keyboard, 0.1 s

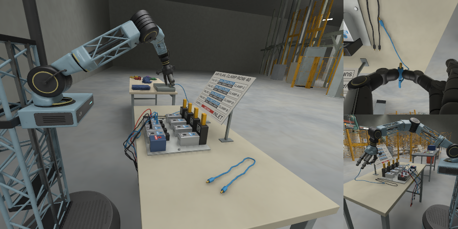R 16 201 1366, 34 94 10, -24 -2 97, 5, tips 0 -16 158, 30 113 166, 0 13 160, -30 112 166. Base. Camera 1309, 2 32 95, 100 -5 0

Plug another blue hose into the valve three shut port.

> d10 r28 w3 l2 x5
